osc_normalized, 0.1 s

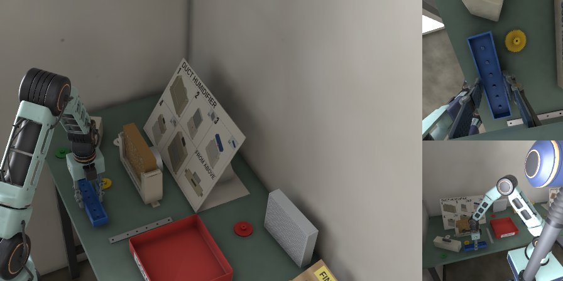R 328 340 35, 0 0 -100, 100 1 0, 44. Base. Camera 20 -939 1507, 35 63 -69, 89 -45 5

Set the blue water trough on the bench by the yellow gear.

[-0.002, 0.003, -0.017, 0.000, 0.000, 0.000, 0.50, 0.000, 0.000, 0.000]
